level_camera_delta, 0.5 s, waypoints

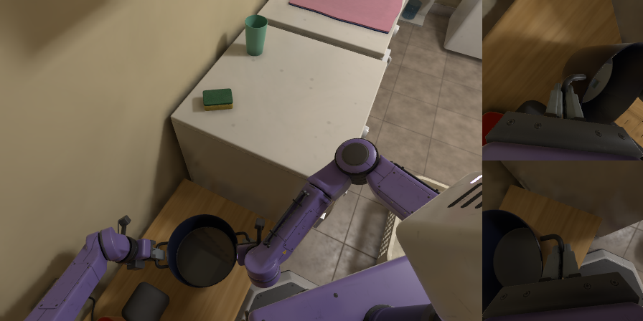R 29 867 212, -14 87 47, 99 8 13, 10. L -248 872 175, 40 91 7, 90 -41 13, 10. Camera 1529, 1 86 51, 100 -1 0

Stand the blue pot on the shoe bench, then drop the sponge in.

R502555497500499499490 L499554500499498501490
